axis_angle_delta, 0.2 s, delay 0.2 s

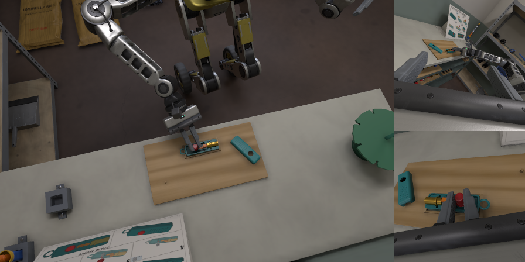R 563 -369 47, 85 10 -51, 11 -99 -1, 15. L 376 174 291, 43 -89 -13, -81 -45 39, 110. Camera 788 -470 869, -31 14 -94, 38 92 2

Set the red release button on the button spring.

right position: 0.0 0.0 -0.3; gripper: 1.1
